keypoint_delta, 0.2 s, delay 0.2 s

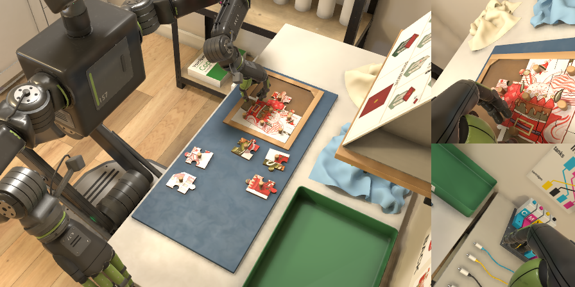R -206 783 344, 0 100 0, 86 0 -50, 96, tips 15 -12 123, 21 106 124, 4 106 125, -13 107 122, -28 104 102. L 120 958 974, 3 100 -2, -95 2 -31, 26, tips 15 -26 125, 24 -67 126, 6 -67 125, -10 -40 66, -21 -39 59. Base. Camera 1010, 0 77 64, 100 0 0

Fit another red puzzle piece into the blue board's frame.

R500500500 L494481460491500510504500493t500501500i500499500m500499500r500500500l500500500 B500500500
